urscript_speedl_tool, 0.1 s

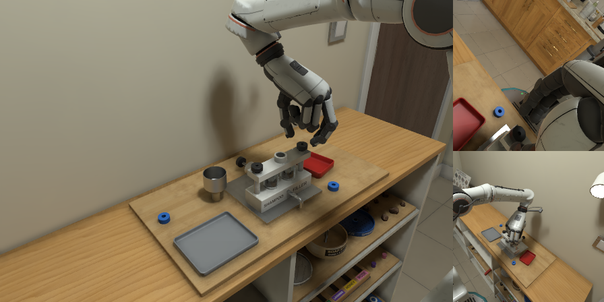R 169 407 740, 1 100 0, 86 -1 -51, 44, tips 21 34 177, 34 99 178, 9 99 178, -14 57 94, -30 55 85. Base. Camera 577, -2 52 85, 100 4 0

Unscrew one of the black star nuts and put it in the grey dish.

speedl(in_tool([-0.012, -0.001, 0.059, 0.00, 0.00, 0.00]), a=5)
rq_move(193)
set_thumb([0.000, 0.000, 0.000])
set_index([0.000, 0.000, 0.000])
set_middle([0.000, 0.000, 0.000])
set_ring([0.000, 0.000, 0.000])
set_little([0.000, 0.000, 0.000])
set_base([0.000, 0.000, 0.00])
